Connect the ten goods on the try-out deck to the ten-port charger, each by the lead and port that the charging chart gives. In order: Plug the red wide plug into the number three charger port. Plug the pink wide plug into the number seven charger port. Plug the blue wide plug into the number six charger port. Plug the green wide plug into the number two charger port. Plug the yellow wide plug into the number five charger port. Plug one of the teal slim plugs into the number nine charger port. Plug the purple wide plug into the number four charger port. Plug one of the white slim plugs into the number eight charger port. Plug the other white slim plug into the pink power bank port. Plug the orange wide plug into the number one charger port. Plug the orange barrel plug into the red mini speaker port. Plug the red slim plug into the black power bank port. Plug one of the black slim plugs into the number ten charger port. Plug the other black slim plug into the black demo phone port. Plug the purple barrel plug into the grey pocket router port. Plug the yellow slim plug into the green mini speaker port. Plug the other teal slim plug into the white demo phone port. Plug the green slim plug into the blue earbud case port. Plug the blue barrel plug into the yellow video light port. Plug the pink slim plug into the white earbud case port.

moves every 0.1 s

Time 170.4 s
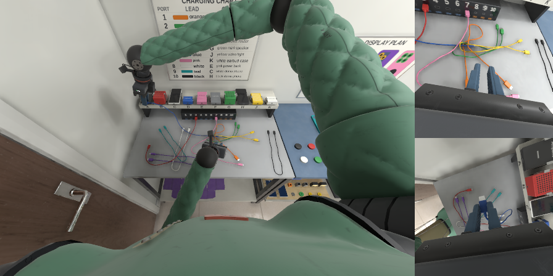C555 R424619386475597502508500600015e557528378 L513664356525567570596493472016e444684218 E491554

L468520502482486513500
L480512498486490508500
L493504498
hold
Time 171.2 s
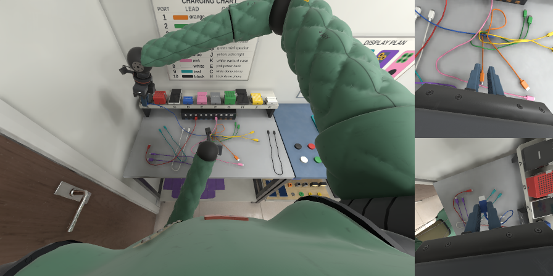C555 R423622386474597502508500600015e557529378 L506669356511579561599499483016e451684222 E491554

R487538497501499502500e485528503
R484547496501498504500e483535503
R483550496501498506500e486539502
R483551496501498507500e487543501 Le499500505
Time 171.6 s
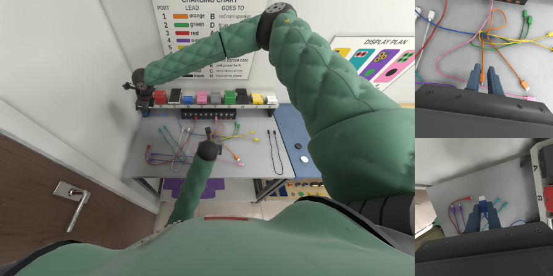C555 R416641385468595502505500600015e551539379 L506667356511579561599499483016e452683223 E491554

R484551497501498507500e488546500 Le498496504
R484549497501497507500e488544499
R485553495500497506500e488549497 Le500501504
R485551496500498506500e488548495
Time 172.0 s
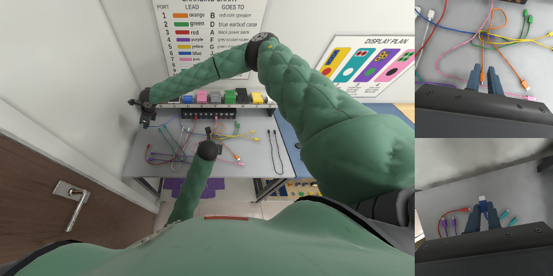C555 R409664384460592500501500600015e546558379 L506668356511579561599499483016e451685223 E491554

R487547498501498506500e488542494
R491545497501499504500
R496533498500500503500
R499524499
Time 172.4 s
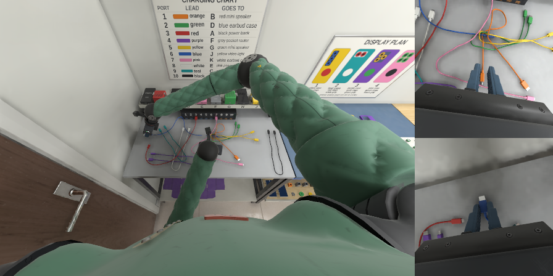C555 R406682383455589499499500600015e542573376 L506668356511579561599499483016e451684223 E491554

R501514499
hold
hold
hold
R500499499501500500511
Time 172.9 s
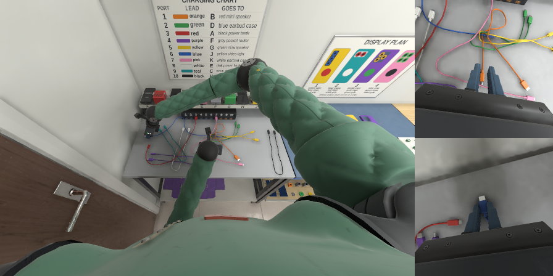C555 R406684383455589500500500600015e542576376 L506668356511579561599499483016e451684223 E491554

hold
hold
hold
R500497499
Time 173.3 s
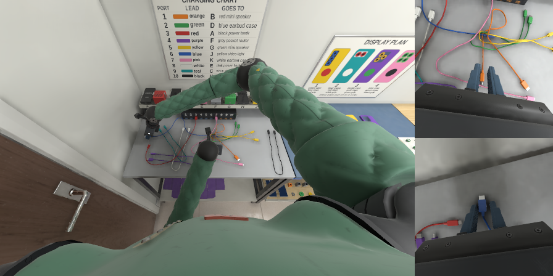C555 R406684383455589500499499600026e542576376 L506668356511579561599499483016e451684223 E491554

R500484499e500493501
R501468499e504483503
R505453500e511474505
R512447499499499499514e518470506
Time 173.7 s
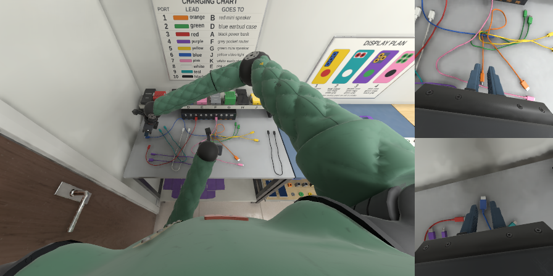C555 R407675383455589500500499600026e545569377 L506669356511579561599499483016e451684222 E491554

R527450501e532471506
R543463502e545476504
R555478503e551484502 Le501501505
R560489503500500499500e554490499
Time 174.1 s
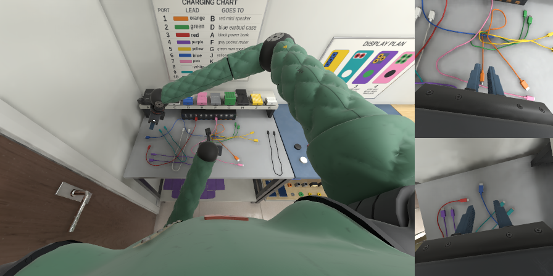C555 R423659385455589500499500600040e562557380 L506670356511579561599499483016e451684222 E491554

R562497503e556497496
R559497504e553495494
R561499504e554497491 Le501500505
R560499502e552498489
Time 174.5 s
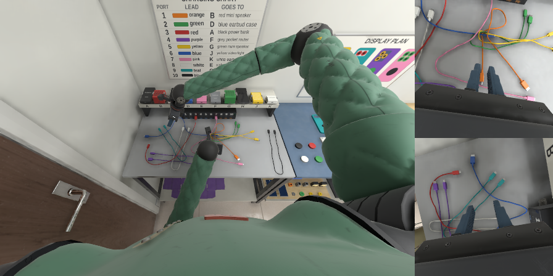C555 R448656387456590500499500600040e585551377 L506668356511579561599499483016e451684223 E491554

R560497503500500499500e553496486 Le499495503
R561501502e551501484
R560498504500500499500e550497482
R560500503e551500479
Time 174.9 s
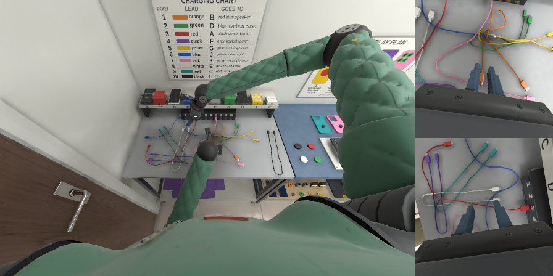C555 R474657389456590500499500600040e608550370 L506669356511579561599499483016e450684222 E491554

R560498504500500499500e550499477
R560499503e548499476
R561501503e547501473
R559502502500500499500e544503472
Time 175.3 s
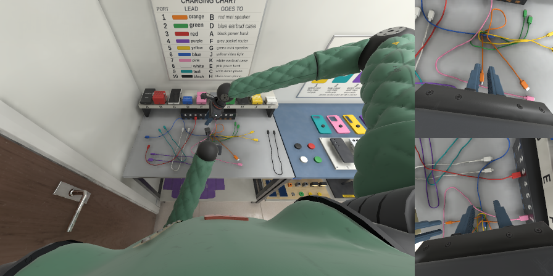C555 R500657391457590500499500600040e630548359 L505669356511579561599499483016e450684222 E491554

R553512500e536507475
R544523497
R527529494
R509529493500500499500
